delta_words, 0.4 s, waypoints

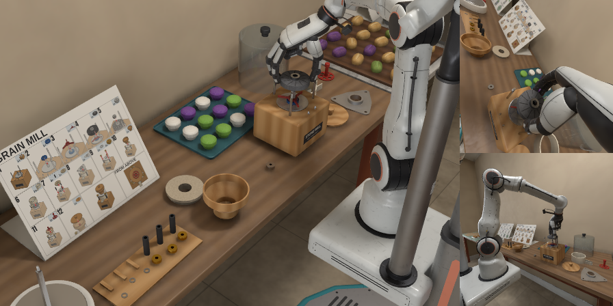R 206 1051 1658, 0 100 -1, -100 0 1, 82, tips 22 15 177, 34 119 178, 9 117 178, -14 61 79, -31 60 72. Base. Camera 1275, 1 63 78, 100 -1 0

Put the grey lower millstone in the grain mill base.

R left 2 down 6 tipaway 0 close 15t502533495i498483499m500484497r500500500l501500500 B500500500
